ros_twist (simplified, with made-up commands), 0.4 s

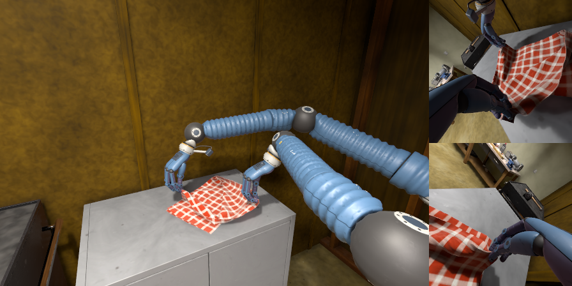R 925 -470 979, 0 0 -100, 79 62 0, 0, tips 14 32 144, 23 44 143, 6 46 142, -10 42 138. L 637 -397 979, 0 0 -100, -98 -19 0, 1, tips 14 -29 144, 24 -45 143, 5 -45 143, -10 -42 138. Camera 796 333 1455, -2 -94 -33, -100 2 -1

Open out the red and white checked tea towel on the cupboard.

right_twist: {linear: {x: -0.020, y: -0.015, z: 0.021}, angular: {x: 0.00, y: 0.00, z: -0.04}}
right_gripper: {position: 0.000}
right_thumb: {thumb_x: 0.000, thumb_y: 0.000, thumb_z: 0.000}
right_index: {index_x: 0.000, index_y: 0.000, index_z: 0.000}
right_middle: {middle_x: 0.000, middle_y: 0.000, middle_z: 0.000}
right_ring: {ring_x: 0.000, ring_y: 0.000, ring_z: 0.000}
left_twist: {linear: {x: -0.011, y: 0.003, z: 0.019}, angular: {x: 0.00, y: -0.01, z: -0.02}}
left_gripper: {position: 0.001}
left_thumb: {thumb_x: 0.000, thumb_y: 0.000, thumb_z: 0.000}
left_index: {index_x: 0.000, index_y: 0.000, index_z: 0.000}
left_middle: {middle_x: 0.000, middle_y: 0.000, middle_z: 0.000}
left_ring: {ring_x: 0.000, ring_y: 0.000, ring_z: 0.000}
